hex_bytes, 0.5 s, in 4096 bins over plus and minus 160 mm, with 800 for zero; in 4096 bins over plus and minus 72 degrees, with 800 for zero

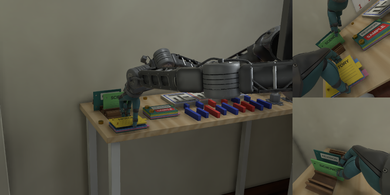R -71 463 1501, -46 86 -21, -43 0 90, 3, tips 15 36 125, 24 53 126, 7 54 125, -10 40 66. L -54 511 1324, -4 100 -2, 41 -1 -91, 81, tips 14 1 125, 24 -95 126, 6 -95 126, -10 -43 55. Base. Camera 541, 0 30 95, 100 -2 0

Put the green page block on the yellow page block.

800800800800800800FFF80B88F7D37F47C17EA7FD7EF7EA8007FD7DD7FF7FB85980080080050A800800800800800800800800800800800800800800800
